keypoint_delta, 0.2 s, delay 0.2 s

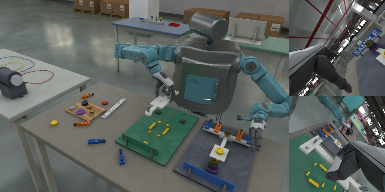R 112 556 928, -6 99 -8, 84 0 -54, 41, tips 15 8 125, 15 84 125, 6 44 63. L 475 642 666, -19 71 -68, 38 69 62, 96, tips 15 12 123, 21 -106 124, 4 -106 125. Base. Camera 748, 1 51 86, 100 -2 0

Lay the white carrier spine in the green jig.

R501554500513500492487500508t502534494i503466493m500500501 L500500500i500500500m500500500
